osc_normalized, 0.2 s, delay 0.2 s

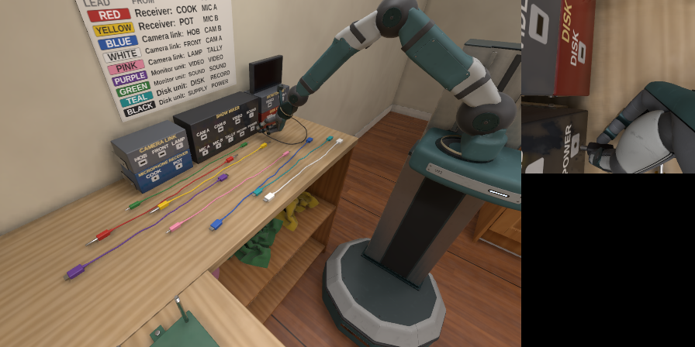R 177 -671 40, 53 -73 -43, -57 7 -82, 0, tips 15 35 124, 16 57 126, 7 44 63. Base. Camera 880 -37 540, -59 -53 -62, -67 75 0

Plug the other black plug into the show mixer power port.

[-0.001, -0.014, 0.004, 0.000, 0.000, 0.000, 1.00, 0.000, 0.000, 0.000, 0.000, 0.000, 0.000, 0.000, 0.007, -0.005, 0.000, 0.000, 0.000]
